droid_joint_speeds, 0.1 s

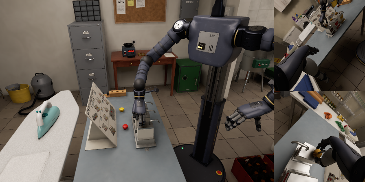R joints 38 30 -58 83 52 -49 -8, 557 -91 155, 0 0 -100, 67 75 0, 27, tips 13 26 124, 24 68 125, 6 68 125, -10 40 59, -21 40 53. L joints 74 91 -91 109 114 -46 -51, 420 380 327, 0 0 -100, -57 82 0, 96, tips 15 12 123, 21 -106 124, 4 -106 125, -13 -107 122, -28 -104 102. Torso joints 936. Base. Camera 1128 551 807, -57 -68 -46, -76 65 -2

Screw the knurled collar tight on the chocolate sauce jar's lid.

[-0.52, -0.37, 0.44, 0.41, -2.00, -0.78, 2.41, 0.88, 0.000, 0.000, 0.000, 0.000, 0.000, 0.000, 0.000, 0.000, 0.000, 0.000, 0.000, 0.000, 0.000, 0.000, 0.000, 0.00, 0.01, 0.00, 0.00, 0.01, 0.00, -0.01, 0.00, 0.000, 0.000, 0.000, 0.000, 0.000, 0.000, 0.000, 0.000, 0.000, 0.000, 0.000, 0.000, 0.000, 0.000, 0.000, 0.000, 0.000, 0.000, 0.00]
